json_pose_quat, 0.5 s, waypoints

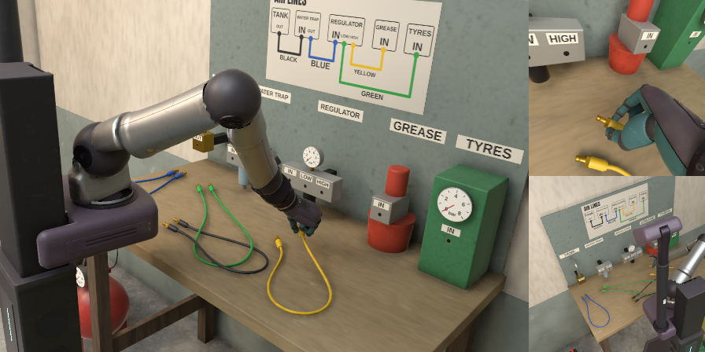R 538 -136 56, 24 34 -91, 80 -59 0, 4, tips 17 33 124, 16 59 125, 6 45 63, -10 43 56, -22 42 51. Base. Camera -359 -1001 684, 61 70 -36, 77 -64 6
{"arm": {"position": [0.538, -0.136, 0.056], "rotation": [0.097, -0.873, -0.440, -0.189], "gripper": 0.004, "thumb": [0.017, 0.033, 0.124], "index": [0.016, 0.059, 0.125], "middle": [0.006, 0.045, 0.063], "ring": [-0.010, 0.043, 0.056], "little": [-0.022, 0.042, 0.051]}, "base": [0.000, 0.000, 0.000]}

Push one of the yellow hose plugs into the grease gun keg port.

{"arm": {"position": [0.570, -0.226, 0.102], "rotation": [0.037, -0.967, -0.174, -0.184], "gripper": 0.000, "thumb": [0.017, 0.047, 0.120], "index": [0.018, 0.045, 0.120], "middle": [0.006, 0.044, 0.063], "ring": [-0.011, 0.043, 0.056], "little": [-0.021, 0.041, 0.051]}, "base": [0.000, 0.000, -0.001]}
